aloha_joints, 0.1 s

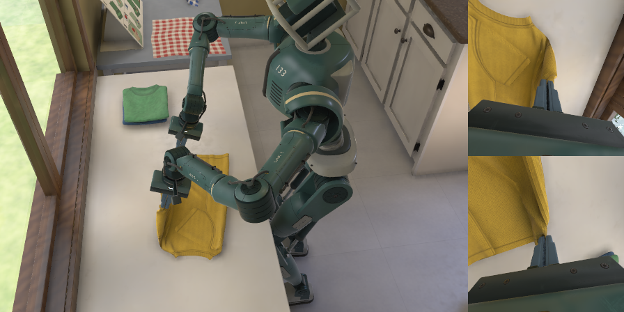R joints 86 15 -113 99 -116 68 6, 451 -21 818, 29 -2 -96, 96 -3 29, 2. L joints 92 63 -107 112 72 -65 142, 465 286 882, 27 -1 -96, 96 -4 27, 2. Torso joints 388. Base. Camera 255 1209 2053, 0 -69 -72, -100 0 0
[1.600, 1.099, -1.873, 1.958, 1.261, -1.133, 2.476, 0.02, 1.503, 0.261, -1.966, 1.729, -2.031, 1.195, 0.097, 0.02, 0.388, 0.000, 0.000, 0.000]

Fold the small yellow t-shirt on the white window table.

[1.588, 1.164, -1.878, 2.058, 1.191, -1.128, 2.529, 0.00, 1.503, 0.262, -1.979, 1.776, -2.089, 1.209, 0.161, 0.00, 0.388, 0.000, 0.000, 0.000]
